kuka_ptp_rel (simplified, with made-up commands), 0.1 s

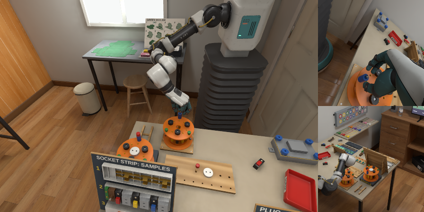R joints 5 58 110 92 -84 -56, 383 -346 142, 0 0 -100, 25 97 0, 28, tips 14 26 124, 24 68 125, 6 68 125, -10 40 60, -22 40 55. Torso joints 387. Base. Camera 978 -398 685, -76 -6 -65, -5 100 -4

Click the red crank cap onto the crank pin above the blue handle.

PTP_REL {A1 2.00, A2 -1.74, A3 -0.01, A4 -2.15, A5 -0.92, A6 3.13}
GRIP(28.3)
SET_little({little_x 0.2, little_y -0.6, little_z 1.0})
